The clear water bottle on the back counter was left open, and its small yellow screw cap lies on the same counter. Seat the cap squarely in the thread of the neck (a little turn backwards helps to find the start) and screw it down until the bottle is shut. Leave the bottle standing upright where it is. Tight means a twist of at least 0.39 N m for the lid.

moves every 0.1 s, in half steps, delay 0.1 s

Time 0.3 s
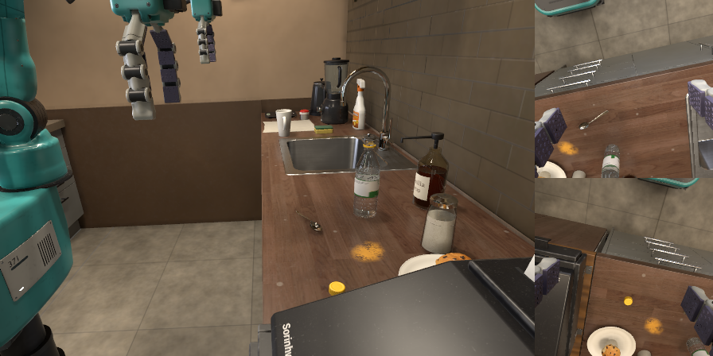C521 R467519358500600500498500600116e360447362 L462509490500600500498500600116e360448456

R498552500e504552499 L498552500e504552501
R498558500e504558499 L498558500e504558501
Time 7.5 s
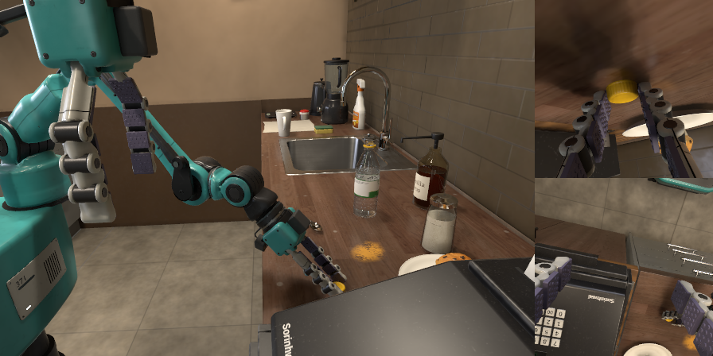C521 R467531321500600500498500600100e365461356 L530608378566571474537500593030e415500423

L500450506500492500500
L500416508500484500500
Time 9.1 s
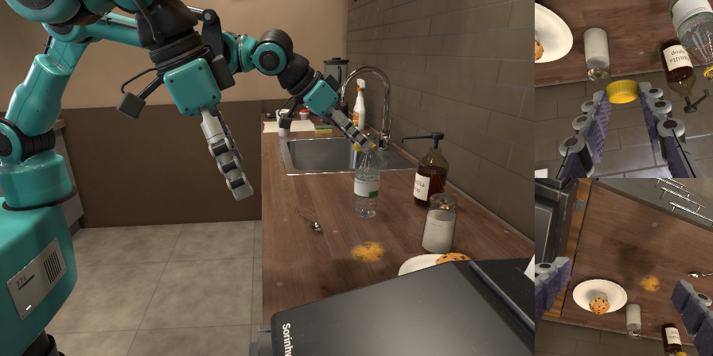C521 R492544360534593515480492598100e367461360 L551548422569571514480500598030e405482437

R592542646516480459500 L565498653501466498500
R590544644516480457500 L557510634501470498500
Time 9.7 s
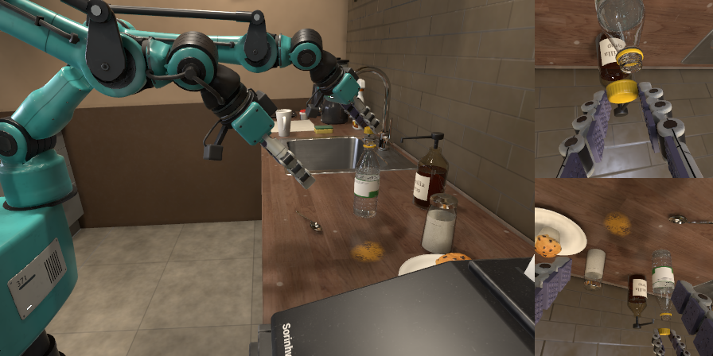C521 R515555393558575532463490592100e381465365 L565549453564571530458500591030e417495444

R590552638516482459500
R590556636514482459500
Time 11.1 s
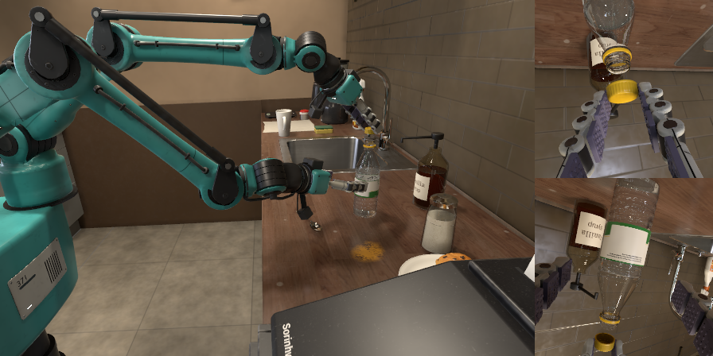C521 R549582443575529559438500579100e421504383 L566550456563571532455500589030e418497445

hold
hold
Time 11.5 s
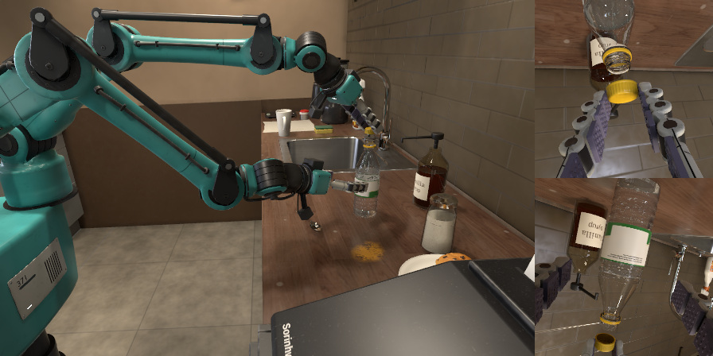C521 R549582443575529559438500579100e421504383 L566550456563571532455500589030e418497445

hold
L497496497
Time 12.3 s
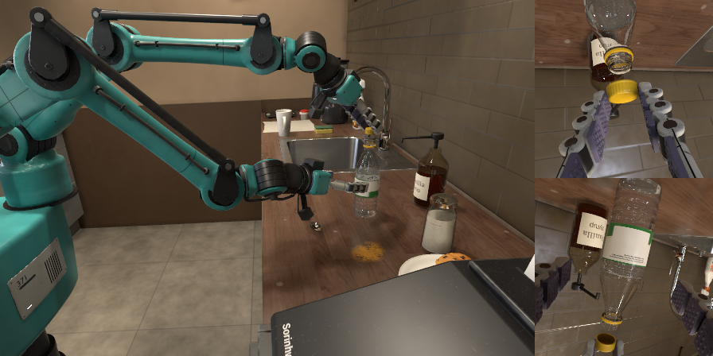C521 R550582442575529559438500579100e422504383 L566550455563571532455500589030e418497445

R553518546
R563522554
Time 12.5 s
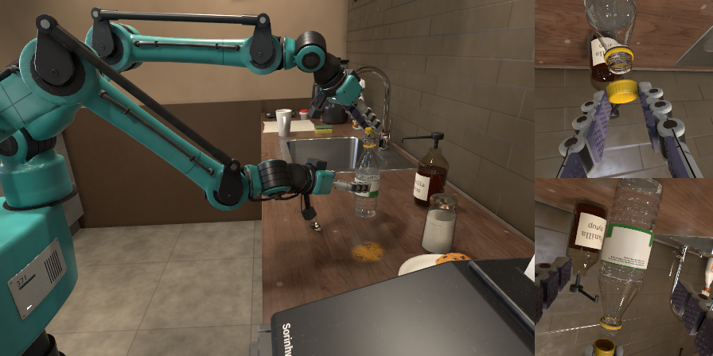C521 R552583444575529559438500579100e423507384 L566550455563571532455500589030e418497445

R566522556502500500500
R560520551
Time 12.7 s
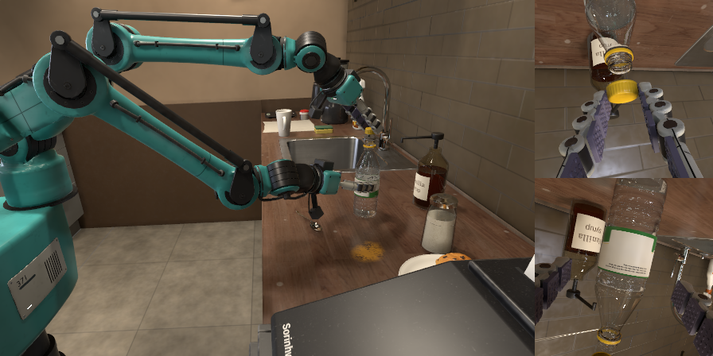C521 R557585448575529559438500579100e425512386 L566550456563571532455500589030e418497445

R550516541
R536512528
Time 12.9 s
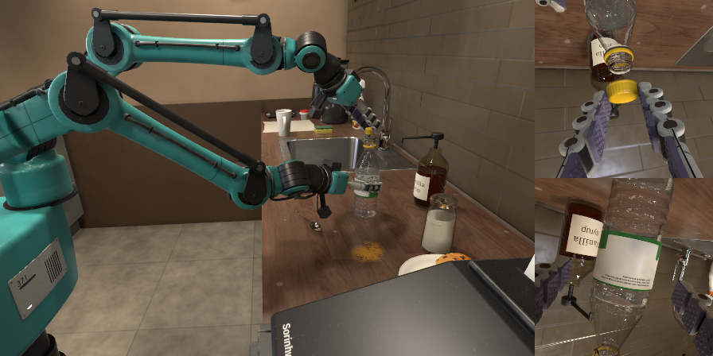C521 R563587453575529559438500579100e427519388 L566550456563571531455500589030e418497445

R523506519
hold
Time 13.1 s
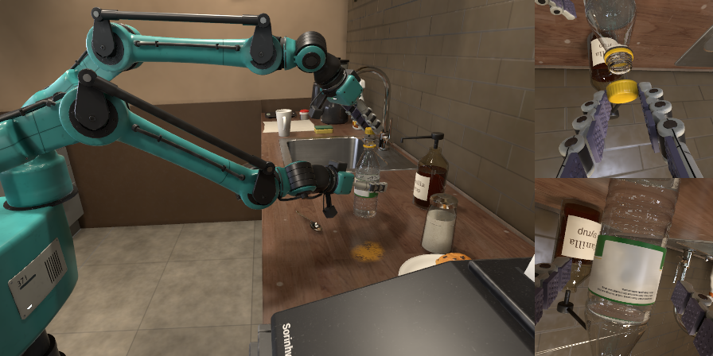C521 R566589456575529559438500579100e428524389 L566550456563571531455500589030e418497445

R503498505
hold
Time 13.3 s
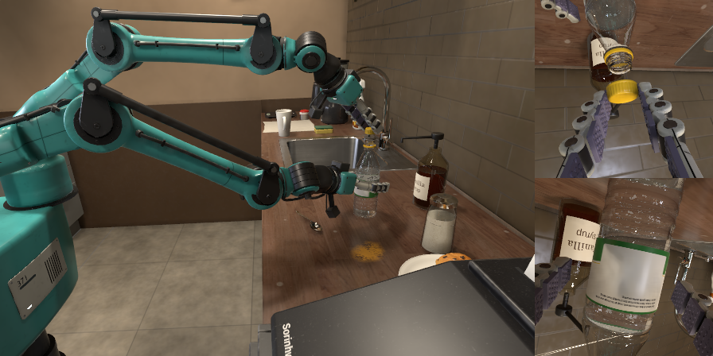C521 R568589457575529559438500579100e429527389 L566550456563571531455500589030e418497445

hold
hold
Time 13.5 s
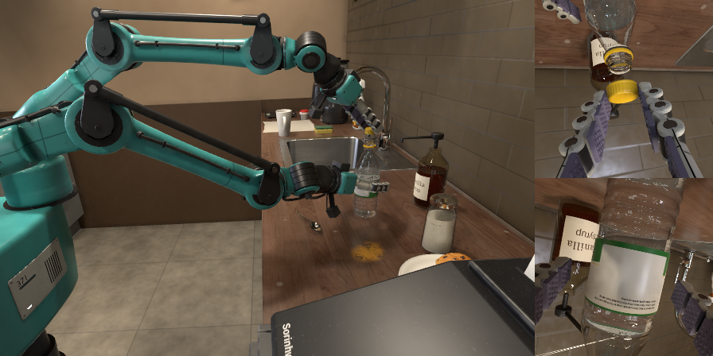C521 R568589457575529559438500579100e429527389 L566550456563571531455500589030e418497445

R498496499500500500460
R498496499500500500460
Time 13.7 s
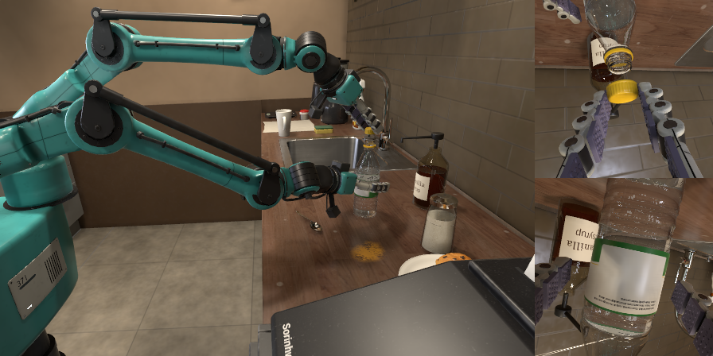C521 R568589457575529559438500579100e429527389 L566550456563571531455500589030e418497445

R498496499500500500460
R498496499500500500460
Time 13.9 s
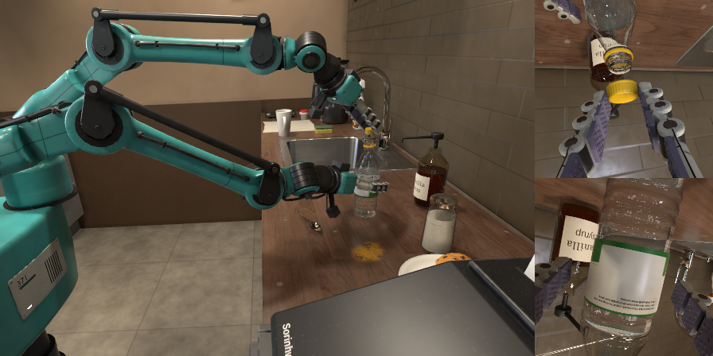C521 R568589457575529559438500579096e429527389 L566550456563571531455500589030e418497445

R498496499500500500460
R498496499500500500490
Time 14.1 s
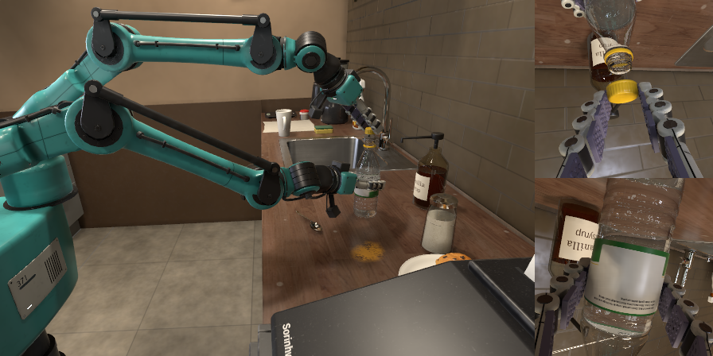C521 R568589457575529559438500579062e429527389 L566550456563571531455500589030e418497445

R498496499500500500490
R498496499500500500490
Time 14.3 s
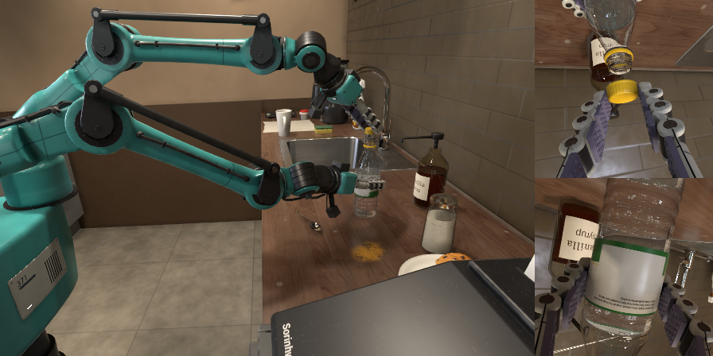C521 R568589457575529559438500579062e429527389 L566550456563571531455500589030e418497445

hold
hold
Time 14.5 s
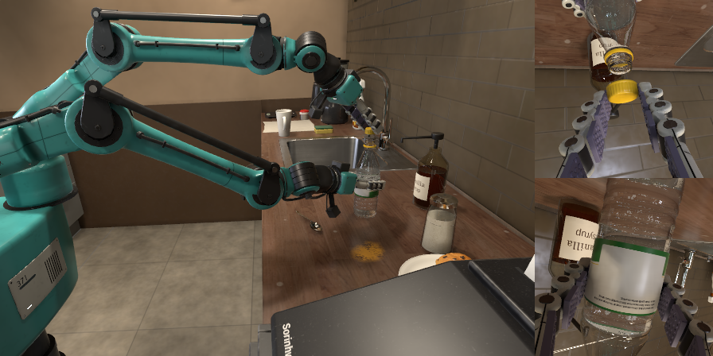C521 R568589457575529559438500579062e429527389 L566550456563571531455500589030e418497445

hold
hold
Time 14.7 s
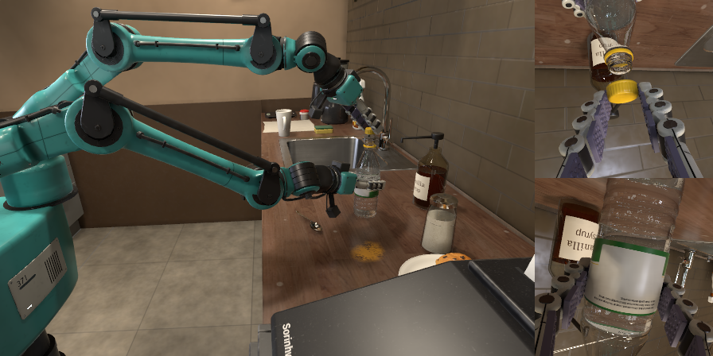C521 R568589457575529559438500579062e429527389 L566550456563571531455500589030e418497445

L496504499
L494512501
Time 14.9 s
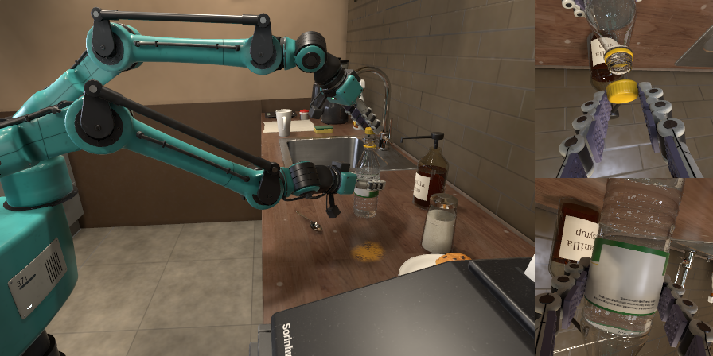C521 R568589457575529559438500579062e429527389 L566550456563571531455500589030e418497445

L494520501
L496522501
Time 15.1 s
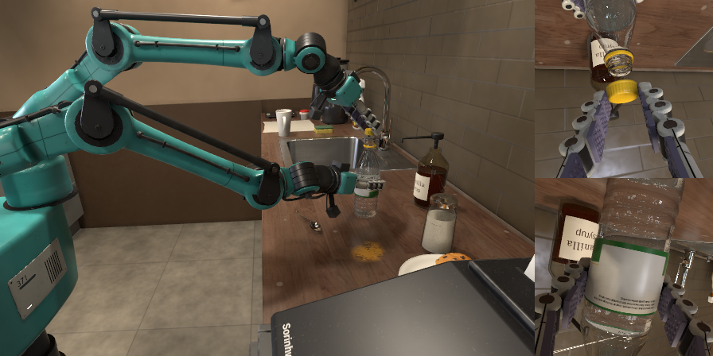C521 R568589457575529559438500579062e429527389 L566551456563571531455500589030e418497445

L498520499500498500500
L498514499500494500500
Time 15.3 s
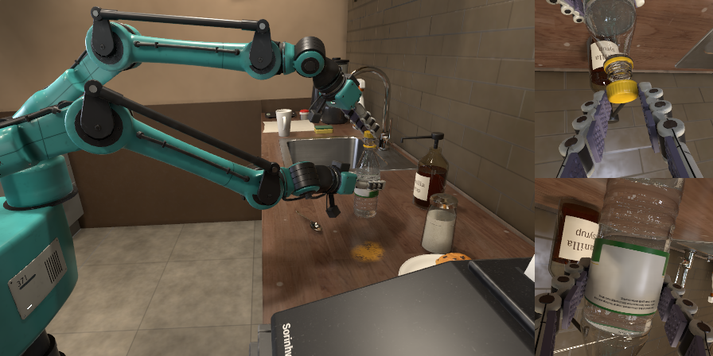C521 R568589457575529559438500579062e429527389 L566553456563571531455500589030e418497445

L498508499502484500500
L497504497502474500500
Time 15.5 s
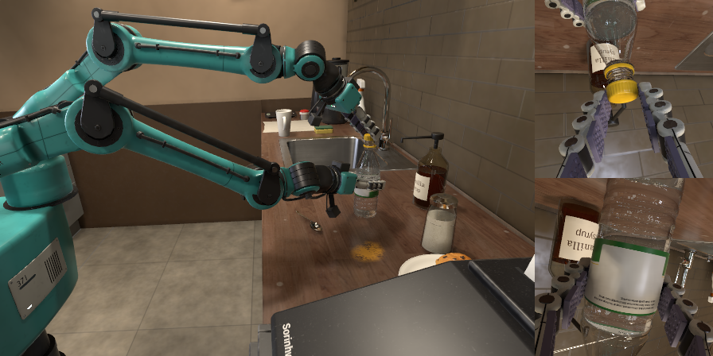C521 R568589457575529559438500579062e429527389 L566554456563571532454500589030e419497445

L499504496502468500500
L499502494500468500500
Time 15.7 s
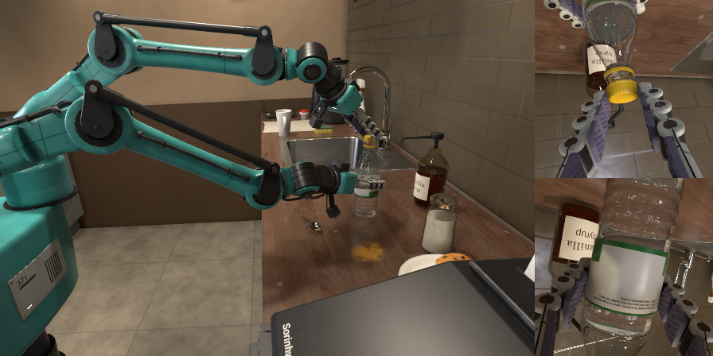C521 R568589457575529559438500579062e429527389 L566555456561571536450500586030e420499444

L497504497
L498504499
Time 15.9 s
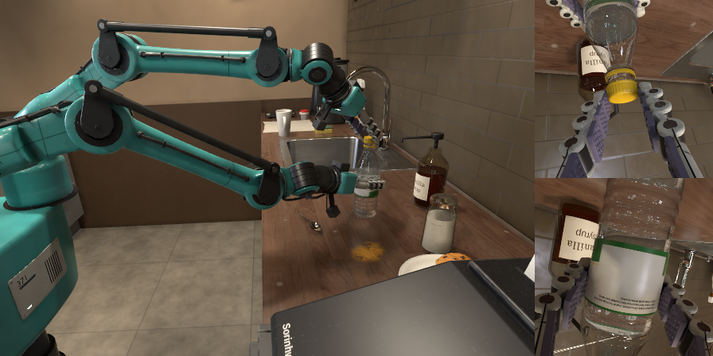C521 R568589457575529559438500579062e429527389 L566556456557571541442500581030e422503442

hold
L498498499500498500500
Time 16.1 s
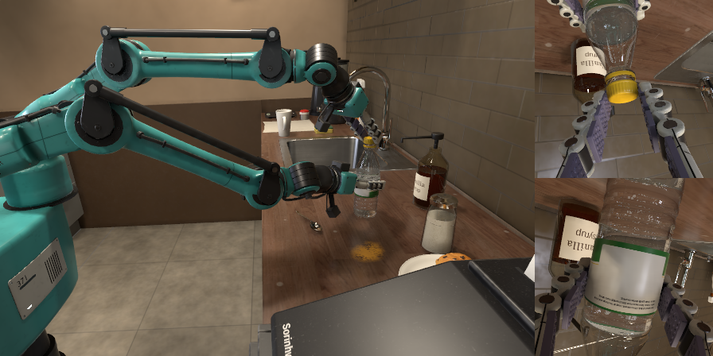C521 R568589457575529559438500579062e429527389 L566556456555571544438500579030e423506441

hold
hold
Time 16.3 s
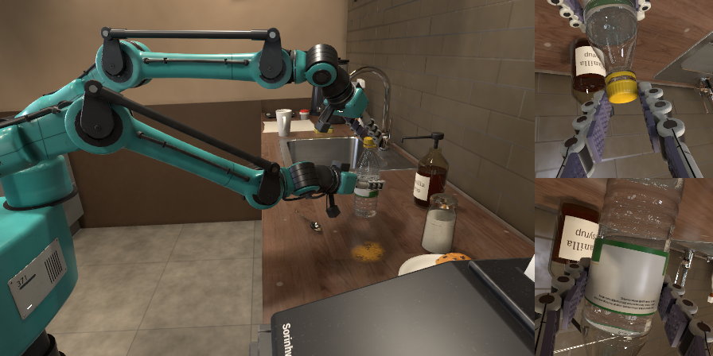C521 R568589457575529559438500579062e429527389 L566556456555571544438500578030e423506441

hold
L496498499500516500500
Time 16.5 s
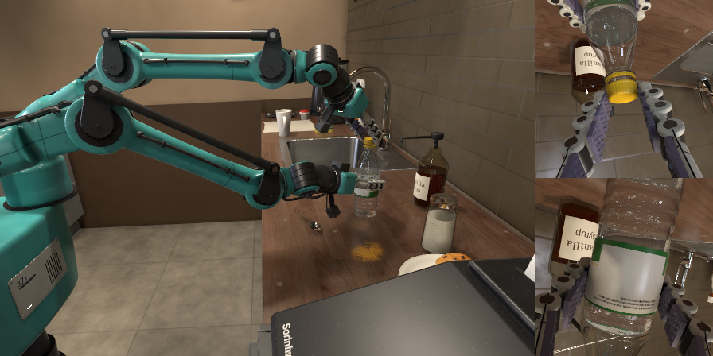C521 R568589457575529559438500579062e429527389 L566556456555571544438500578030e424506441

L496498501500534500500
L497500503500558500500
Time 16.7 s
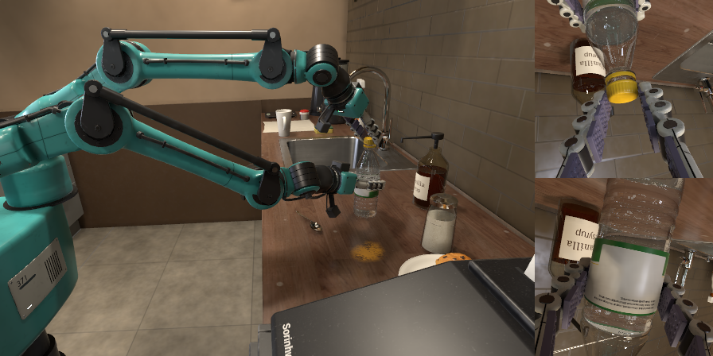C521 R568589457575529559438500579062e429527389 L566556456556571543439500579030e423506441

L495500503500574500500
L495500505500586500500
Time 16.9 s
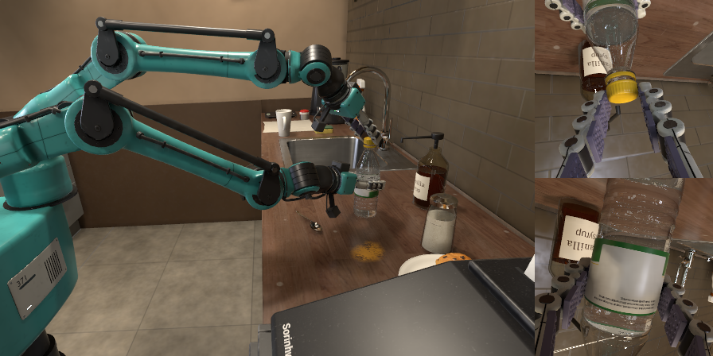C521 R568589457575529559438500579062e429527389 L566556456561571536449500586030e420500443

L495500505500592500500
R500496498500500500500 L497500505500594500500
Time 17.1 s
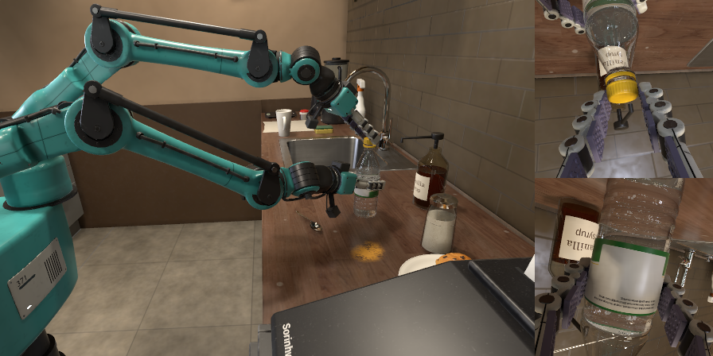C521 R568589457575529559438500579062e429528389 L565556456567571522470500595030e417494447

L500500506500594500500
L500500506500596502500
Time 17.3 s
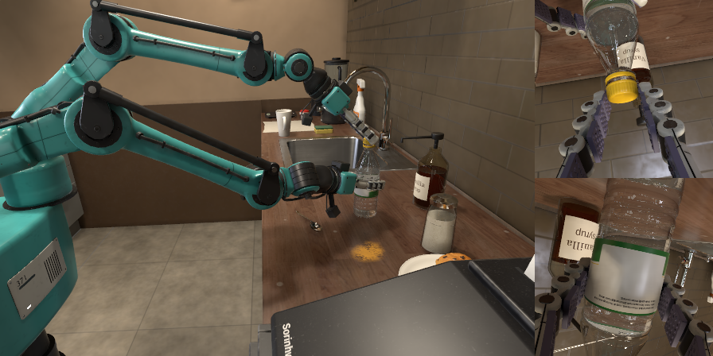C521 R568589457575529559438500579062e429528389 L565556457571571504494500600030e415492452

L501500506500594500500
L501498504500582500500
